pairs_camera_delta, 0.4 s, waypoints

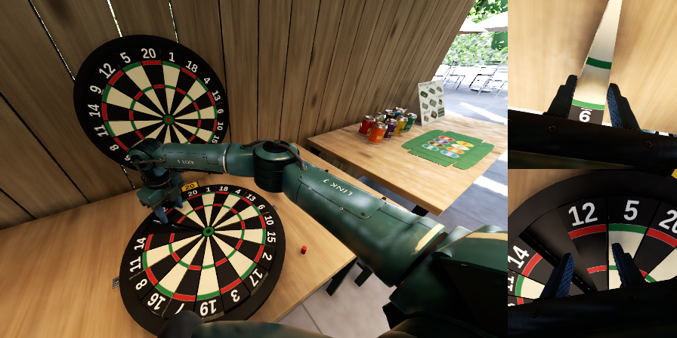R -254 132 524, -3 80 60, 40 -54 74, 52. L -471 391 183, 0 81 59, 86 -30 41, 42. Base. Camera 1273, 0 -81 -59

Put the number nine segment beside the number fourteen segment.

R: position x=+55 y=-17 z=-30 rotation rx=+0.2 ry=-12.4 rz=-9.2 grip=-22 | L: position x=+27 y=-77 z=+14 rotation rx=-0.2 ry=+14.8 rz=+11.8 grip=-6 | base forward=+0 left=+0 turn_left=+0.0
